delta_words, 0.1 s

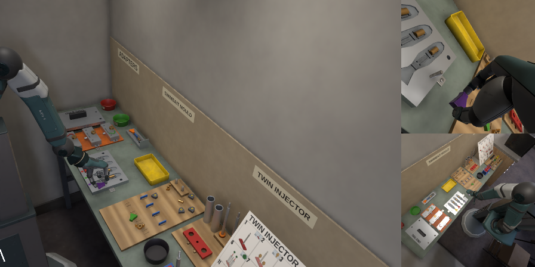R -308 980 989, 15 97 -20, 82 -1 57, 15, tips 15 26 124, 15 68 125, 6 44 63. Base. Camera 1069, 7 57 82, 99 -12 0

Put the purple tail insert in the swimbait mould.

R right 0 tipaway 0 close 15t501508498i501492498m500500500 B543500500
